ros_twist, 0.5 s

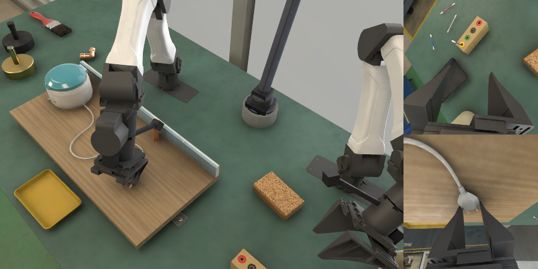R 415 -105 13, 36 10 -93, -26 96 0, 34. L 312 323 76, 59 -27 -76, -79 -41 -46, 75. Camera 698 335 734, -52 -41 -75, -62 78 0

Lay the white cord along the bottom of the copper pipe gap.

right_twist: {linear: {x: 0.015, y: 0.010, z: 0.080}, angular: {x: 0.00, y: -0.03, z: 0.12}}
right_gripper: {position: 0.024}
left_twist: {linear: {x: 0.000, y: 0.000, z: 0.000}, angular: {x: 0.00, y: 0.00, z: 0.00}}
left_gripper: {position: 0.075}
